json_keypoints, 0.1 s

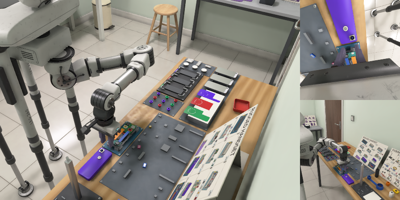R 526 -149 56, 0 -1 -100, -99 17 0, 29. Base. Camera 918 -726 870, -26 71 -65, 93 37 3
{"arm": {"points": [526.4, -148.3, 175.5, 550.4, -153.1, 55.5, 501.8, -145.0, 55.6]}, "base": [0.0, 0.0, 0.000]}

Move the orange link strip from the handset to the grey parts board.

{"arm": {"points": [533.8, -105.1, 176.5, 552.6, -108.2, 56.4, 514.1, -101.7, 56.6]}, "base": [-0.2, -0.2, 0.000]}
